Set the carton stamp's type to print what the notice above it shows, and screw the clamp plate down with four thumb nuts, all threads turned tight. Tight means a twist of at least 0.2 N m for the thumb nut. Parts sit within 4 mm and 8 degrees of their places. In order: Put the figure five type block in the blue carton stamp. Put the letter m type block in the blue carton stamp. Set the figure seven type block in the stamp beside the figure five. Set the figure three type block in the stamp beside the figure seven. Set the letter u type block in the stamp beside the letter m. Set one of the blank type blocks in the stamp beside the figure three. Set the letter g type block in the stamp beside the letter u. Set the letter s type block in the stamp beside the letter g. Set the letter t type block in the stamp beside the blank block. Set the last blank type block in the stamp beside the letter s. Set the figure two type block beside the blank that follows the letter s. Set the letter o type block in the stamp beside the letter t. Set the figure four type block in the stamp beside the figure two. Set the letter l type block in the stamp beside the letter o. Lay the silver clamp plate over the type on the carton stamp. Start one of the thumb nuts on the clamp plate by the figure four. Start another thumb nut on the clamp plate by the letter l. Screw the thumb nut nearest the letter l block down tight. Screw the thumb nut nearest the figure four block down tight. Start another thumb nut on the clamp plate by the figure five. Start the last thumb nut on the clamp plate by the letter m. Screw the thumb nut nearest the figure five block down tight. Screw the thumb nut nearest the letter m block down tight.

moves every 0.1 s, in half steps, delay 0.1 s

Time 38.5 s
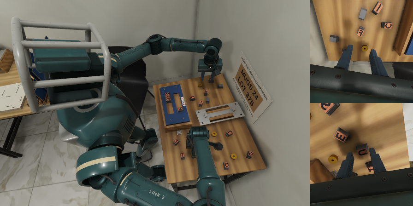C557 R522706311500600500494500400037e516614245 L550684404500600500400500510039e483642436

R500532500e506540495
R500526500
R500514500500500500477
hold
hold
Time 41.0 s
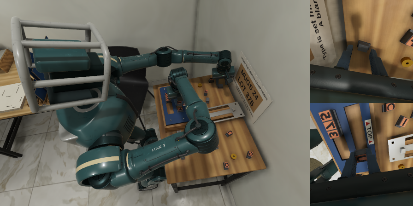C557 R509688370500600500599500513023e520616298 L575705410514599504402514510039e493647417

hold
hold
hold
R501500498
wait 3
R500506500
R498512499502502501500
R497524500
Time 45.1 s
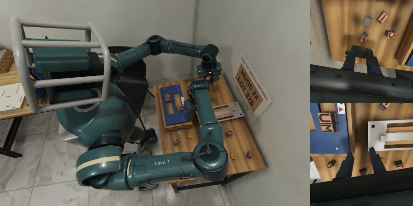C557 R530690351501600500593499538037e523618280 L547684397510599505401510503023e482643436

R593506423497466498500 L375502448498488509500e473506528
R592514425497466498500 L377500447498488509500e479492524
R593522423498466499500 L377500447498490509500e485478519
R593530423498466499500 L377500447500490510500e493476512
R592534425497466498500 L386504451501490508500e499490504
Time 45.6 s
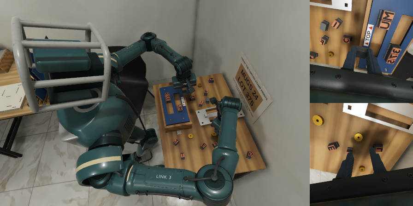C557 R556693330502600499576499565037e523622266 L513684383504600505400504493023e475643445

R595534424497466498500 L399508457499490507500e505500494
R592534425498466499500 L429508470e504490498
R589534425498468499500 L467510484e503486500
R572528440500474497500 L489508494499498502500e501494498
R548518464500482497500 Le500498500
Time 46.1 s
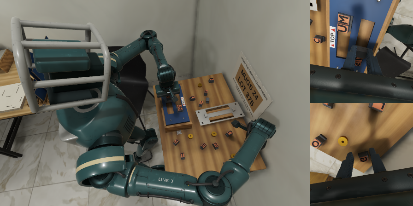C557 R581703309503600498553500585037e523630263 L495686375500600505401501487023e475640445

R522510484498490499500 L500500500
R508504496498496499500
hold
hold
hold
hold
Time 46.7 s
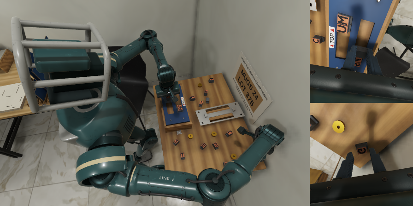C557 R586705306504600497548500588037e523633265 L495687375500600505401500487023e475639445

hold
R499498502
hold
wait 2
L500504500501502493500
L500510500501504486500
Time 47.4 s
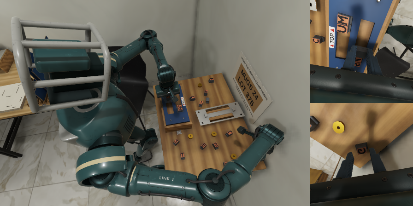C557 R585705306504600497548500588037e523633265 L495687375500600505401501487023e475639445

L500522500501504488500
L500532500
L500532500
L500524500
L500514503
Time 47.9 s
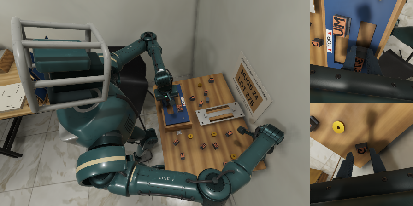C557 R585705306504600497548500588037e523633265 L495693375507600505401507489023e474642445

L499508504
L499506504
L499506502
hold
hold
R500510503
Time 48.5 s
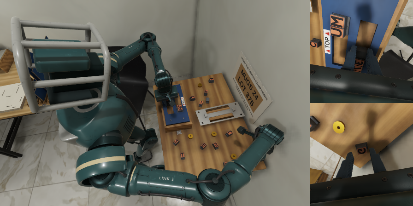C557 R585705306504600497548500588037e523633265 L495695376507600505401508489023e473644446

R500522503500502500500
R499530502
R500532500 L500502500500500500511
R500524500
R500514500500500500477
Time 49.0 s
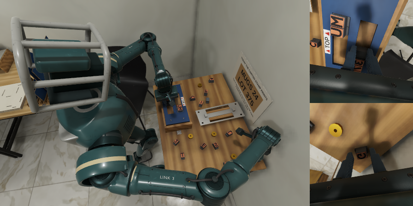C557 R585710307504600497549500587037e524636266 L495695376507600506401508489024e473644446

hold
L500500500
hold
hold
hold
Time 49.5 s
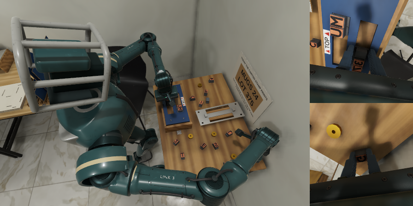C557 R585712307504600497549500587023e524637267 L495696376507600505401508489034e473644446

R502496501 L500496500
R500474500 L500474500
R498448503 L502448501500498500503
R487414510500504500500 L513416505498490499500
R473396522500510500500 L533396516497478500500
R446408547500518500500 L565404533496458502500
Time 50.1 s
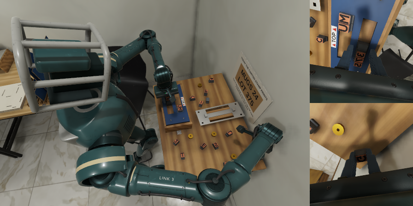C557 R584701308505600497550500587023e523631264 L496685376507600505401508486037e474638446

R423436569500528503500e498474496 L592430549494440501500e492448507
R412466581500532503500e497464510 L608462556494428501500e496454505
R408490583500532500500 L611488559494426501500e504476495
R405500583500532500500 L611502559494426501500
R406502584500534503500 L613504557496426502500
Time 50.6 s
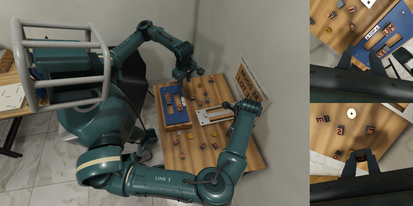C557 R564686325504600496569500572023e522619264 L520668389503600503423505436037e474627447

R408500583500534503500 L611504556496426502500
R408502583502534501500 L602504554497432500500
R406502584500534500500 L575504541499450502500
R405502583500534500500 L546504523500470500500
R406502581500532500500e492486575 L521504509501486498500
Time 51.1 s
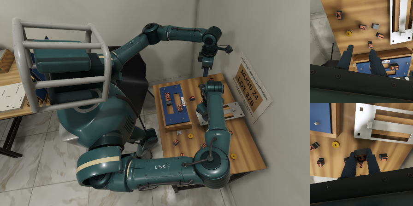C557 R538687348502600495588500547023e523617278 L547668403500600499475499403037e482627438

R408504583502532501500 L506502502
R410504582500532500500
R414506578500532500500
R436504556500524500500
R463502532502514501500
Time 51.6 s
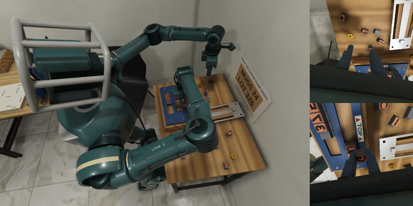C557 R513688370501600494598500519023e519615301 L550669404500600500481500402037e483627437

R485500513
hold
hold
hold
R498504499500502500500
R498510499
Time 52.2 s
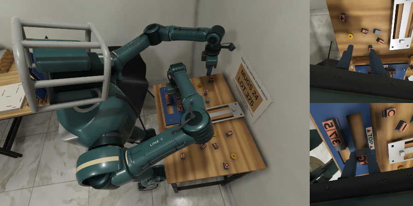C557 R508688375500600495599500513023e517616305 L549669404500600500481500402037e483627437

R500524500
R500534500
R501532498
R501524498
R501514498
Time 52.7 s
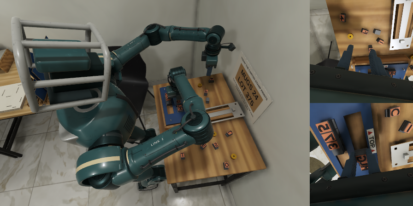C557 R508694374500600495599500512023e518619305 L550669404500600500481500402037e483627437

R501506496
R501504496
R501506498
hold
hold
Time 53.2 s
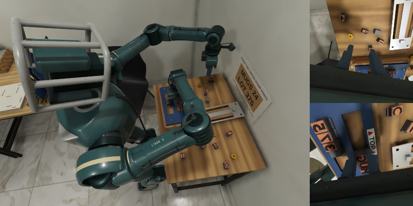C557 R508697374500600495599500512023e518620305 L549669404500600500481500402037e483627437

hold
hold
R500502500500500500511
hold
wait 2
R500488500
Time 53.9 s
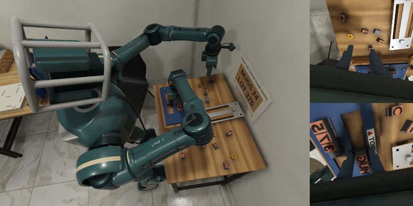C557 R508697374500600495599500512034e518620305 L550669404500600500481500402037e483627437

R498466499
R504460495500496500500
R511472486500488500500
R523486467499470502503
R541494444500446503500
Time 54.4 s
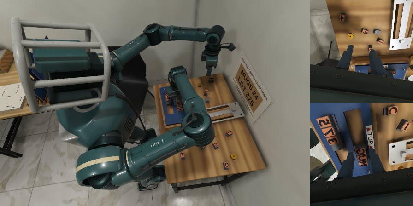C557 R509690372501600495599500516034e518617303 L549669404500600500481500402037e483627437

R553500429502432504500
R557502423502426504500
R556500422502426501500e511502415
R556500422502426501500e506502418
R556502425500424503500e502508423
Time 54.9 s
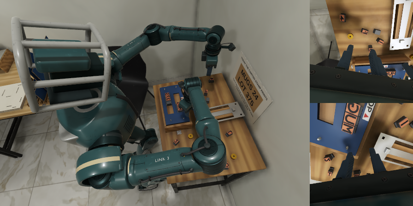C557 R523690354500600497572502570037e523618282 L550669404500600500481500402037e483627437

R555506423500424503500e498512425
R556518422502424501500e494514427
R557536423502424501500
R556550425500426500500
R556556425500428500500
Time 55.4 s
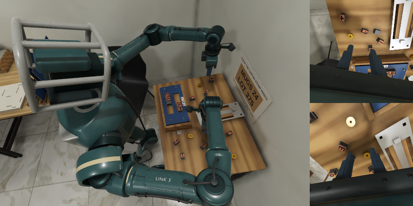C557 R538694333500600499509501600037e522622262 L549669404500600500481500402037e483627437

R546548437500438500500
R530534458501458498500
R516520479501478498500
R505508494500492500500
hold
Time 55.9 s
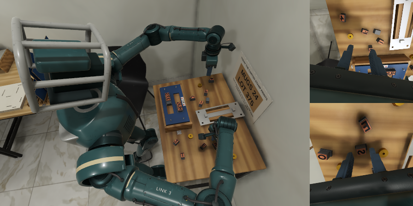C557 R549705319500600500462500593037e520629252 L549669404500600500481500402037e483627437

hold
R500508500500506500500
R500518503500510500500
R500528503500508500500
R500532500
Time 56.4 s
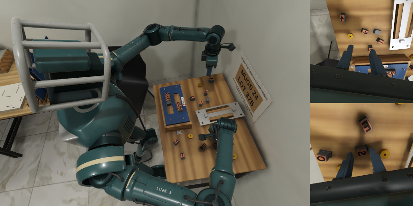C557 R549707319500600500465500594037e521630253 L549669404500600500481500402037e483627437

R500524500
R500512500500500500477
R500504500
R500502500
hold
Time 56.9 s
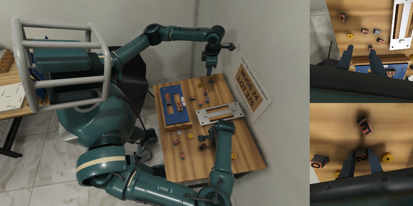C557 R549712319500600500466500594025e521632254 L549669404500600500481500402037e483627437

R500496500
R500476500
R499448502500502500500
R490416513500510500500e496454495
R481398528500524500500e500446510
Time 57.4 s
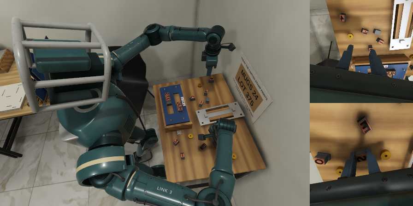C557 R549707319500600500467500594023e521630253 L550669404500600500481500402037e483627437

R462408559500548500500e506450535
R442436584500570500500e510458559
R434468598500582500500
R433492600502584501500
R433502600502586501500
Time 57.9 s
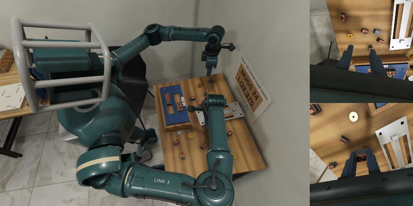C557 R537687336501600500516500599023e522618264 L549669404500600500481500402037e483627437

R434502598502586501500
R434502601502586501500
R434502601502586501500
R434502598500586500500e478488602
R437502590500580500500
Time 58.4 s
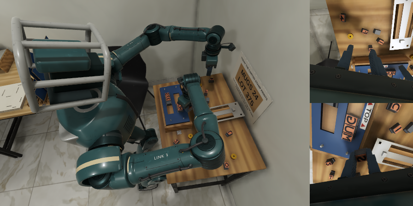C557 R518688364500600500583501556023e522616290 L550669404500600500481500402037e483627437

R453502567500558500500
R474500540503536500500
R489500517503518500500
hold
hold
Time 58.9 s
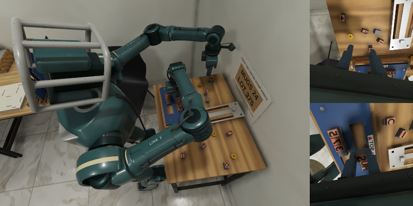C557 R507688379500600500599500513023e517615306 L550669404500600500481500402037e483627437

hold
hold
R501500498
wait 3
R501504498500502500500
R501510498
R500524500
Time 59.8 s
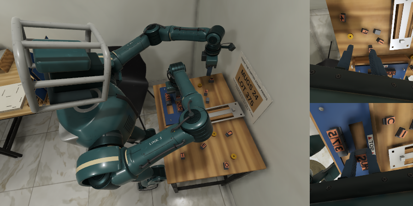C557 R508689379500600500599500512023e517615306 L549669404500600500481500402037e483627437

R500534500
R500532500
R500524500
R500514497
R501508496
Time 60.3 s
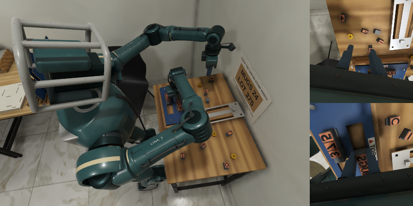C557 R508696378500600500599500512023e517619307 L549669404500600500481500402037e483627437

R500506497
hold
R501504498
R501502498
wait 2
R501502498500500500511
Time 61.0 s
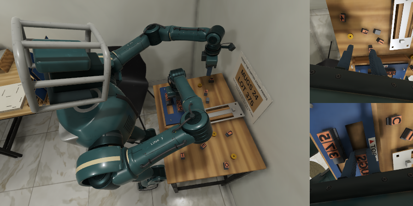C557 R508697378500600500599500512023e517620307 L549669404500600500481500402037e483627437

hold
hold
hold
R499488502
R500466500
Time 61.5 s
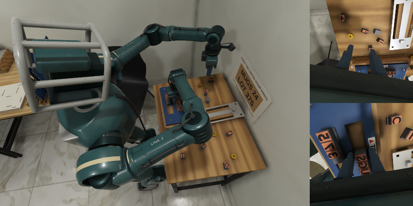C557 R508697378500600500599500512034e518620306 L549669404500600500481500402037e483627437

R501460493500496500500
R499472482500488500500
R499486459498472499503
R500494432498454499500
R500500412500440500500
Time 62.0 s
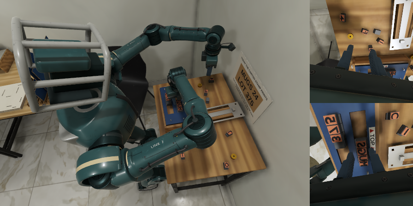C557 R508690371501600500596499527037e519615301 L549669404500600500481500402037e483627437

R499500403499436502500
R501500402499434502500
R501500402500434500500e503494408
R501504402498434499500e498496405
R501506402498434499500e492502403
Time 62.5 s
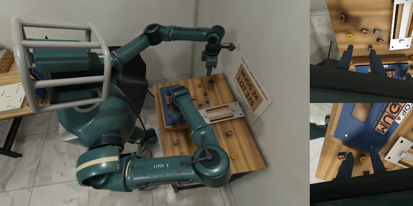C557 R508690345500600501563499578037e522614276 L550669404500600500481500402037e483627437

R498520402497434500500e487510409
R499538403497434500500e483520411
R501550404499434502500e477528409
R501554404500436500500e470530408
R500548422498446499500
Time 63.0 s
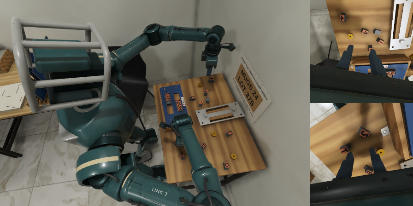C557 R508699318500600500506500600037e518618250 L550669404500600500481500402037e483627437

R499536449498464499500
R501520473497480500500
hold
hold
R500500500
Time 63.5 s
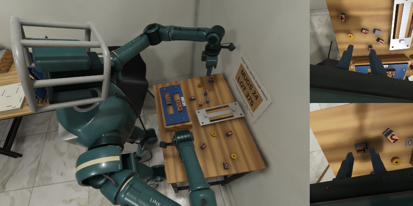C557 R508705308500600500482500598037e514622239 L549669404500600500481500402037e483627437

hold
R500504500500504500500
R500512500500512500500
R501524498500512500500
R503532500
R500530500
